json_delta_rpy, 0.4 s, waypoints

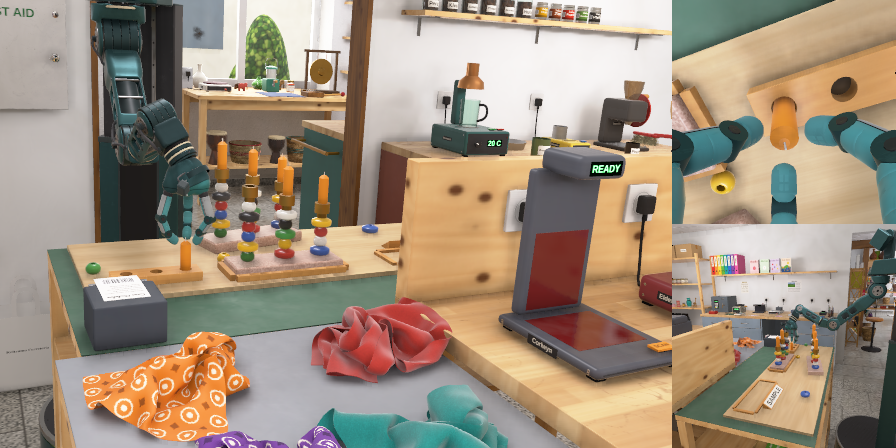R 545 304 104, 0 0 -100, -33 -95 0, 33, tips 0 -25 152, 22 12 152, -21 12 153. Base. Camera 1950 678 525, -97 -5 -26, -7 100 6

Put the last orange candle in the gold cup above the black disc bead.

{"arm": {"position": {"x": 0.3, "y": 0.2, "z": -27.7}, "grip": 0.16, "thumb": {"thumb_x": 0.0, "thumb_y": 5.3, "thumb_z": 0.0}, "index": {"index_x": -4.0, "index_y": -2.0, "index_z": 0.0}, "middle": {"middle_x": 5.0, "middle_y": -3.0, "middle_z": 0.0}}}
